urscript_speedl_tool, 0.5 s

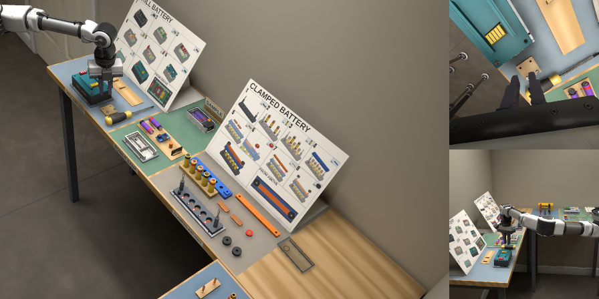R -248 1025 1288, 0 100 0, 95 0 32, 18. Base. Camera 1111, 12 69 72, 99 -17 0

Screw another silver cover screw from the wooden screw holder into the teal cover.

speedl(in_tool([-0.012, 0.013, 0.000, 0.00, 0.00, -1.89]), a=5)
rq_move(214)
set_base([0.000, 0.000, 0.000])
